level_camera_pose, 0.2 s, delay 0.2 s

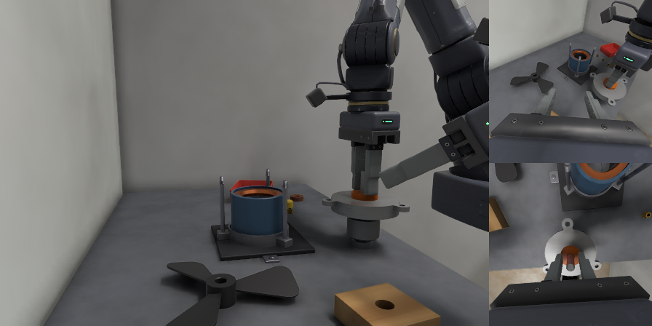R 199 129 582, 0 100 0, -19 0 98, 30. L 187 78 420, -64 53 55, 65 0 76, 56. Base. Camera 235, 0 15 99, 100 1 0
R550532396500600500481500598030 L547520355436553555565500576056 B500500500

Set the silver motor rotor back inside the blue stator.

R550532396500600500481500598000
